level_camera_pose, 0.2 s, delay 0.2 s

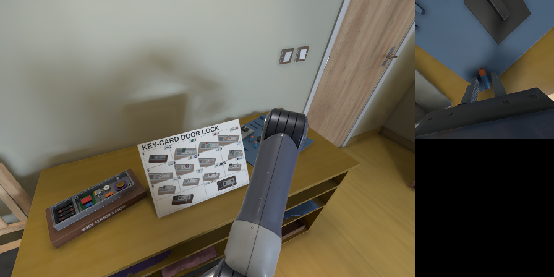R 296 708 639, -1 100 0, 99 1 13, 31. Base. Camera 734, 0 64 77, 100 0 0
R574677410499600500599501513031 B500500500

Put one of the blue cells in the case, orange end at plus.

R574677410500600499599500513022
